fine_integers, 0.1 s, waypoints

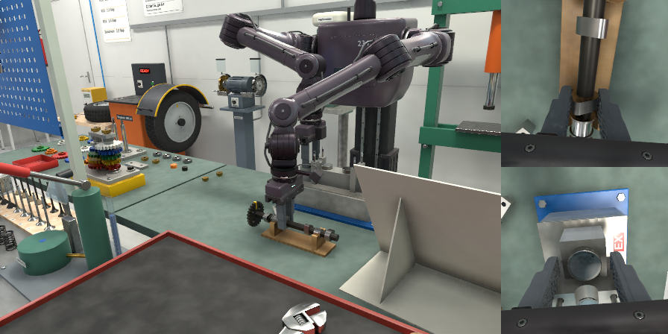R 359 -32 999, 0 1 -100, -100 0 0, 52. L 590 21 907, 0 0 -100, 100 0 0, 25. Base. Camera 1321 496 1360, -74 -59 -32, -61 79 -5
35871,-3244,99858,-22136,22245,84,5154,58959,2089,90695,-22247,-22160,-25,2550,0,0,0

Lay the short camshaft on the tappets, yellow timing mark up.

35882,-3308,100702,-22090,22314,53,5154,58959,2080,90733,-22281,-22166,-5,39,-16,-28,1
